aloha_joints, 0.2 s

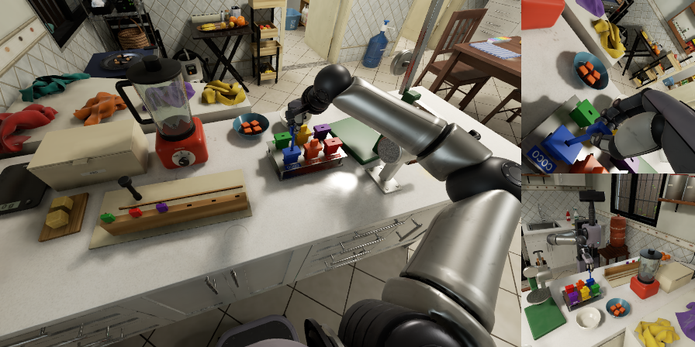R joints 108 65 85 99 -101 -69 34, 556 -249 187, 0 0 -100, 100 4 0, 7, tips 13 30 104, 20 50 105, 5 50 105, -8 36 47. Torso joints 806. Base. Head -16 50. Camera 124 -24 564, 61 -18 -77, -28 -96 0
[1.879, 1.142, 1.487, 1.729, -1.757, -1.199, 0.587, 0.09, 0.013, 0.030, 0.104, 0.020, 0.050, 0.105, 0.005, 0.050, 0.105, -0.008, 0.036, 0.047, 0.806, 0.000, 0.000, 0.000, -0.283, 0.880]

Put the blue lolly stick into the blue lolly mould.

[1.869, 1.148, 1.477, 1.738, -1.767, -1.180, 0.595, 0.00, 0.015, 0.048, 0.097, 0.018, 0.040, 0.102, 0.005, 0.042, 0.101, -0.008, 0.035, 0.048, 0.806, 0.000, 0.000, 0.000, -0.282, 0.879]
